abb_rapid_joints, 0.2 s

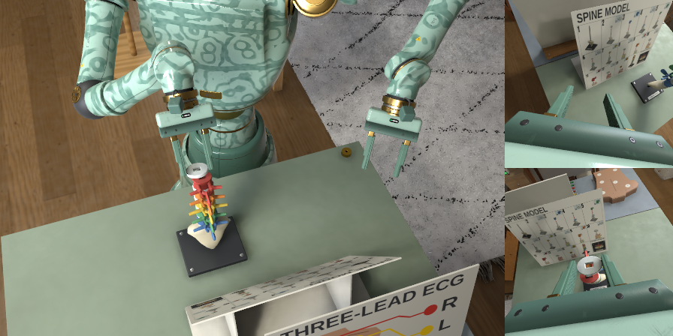R joints 64 1 -52 110 72 -129 -93, 504 64 337, 61 32 -73, 47 -88 0, 45. L joints 48 116 -60 134 80 -32 -141, 387 439 276, 63 -9 -77, -14 -99 -1, 57. Torso joints 325. Base. Camera 1144 300 1218, -59 -11 -80, -19 98 0
T_ROB_R: MoveAbsJ [64.3,1.1,-51.9,109.9,71.9,-128.5,-93.4], vmax, fine, tool0;
T_ROB_R: g_MoveTo 44.6;
T_ROB_L: MoveAbsJ [47.6,115.7,-60.2,134.3,79.5,-32.3,-140.9], vmax, fine, tool0;
T_ROB_L: g_MoveTo 56.9;
Set_torso [324.8];
Set_base [0.0,0.0,0.0];

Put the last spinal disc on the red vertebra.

T_ROB_R: MoveAbsJ [63.6,1.3,-52.7,111.7,72.6,-129.9,-91.6], vmax, fine, tool0;
T_ROB_R: g_MoveTo 34.8;
Set_base [0.1,0.0,0.0];
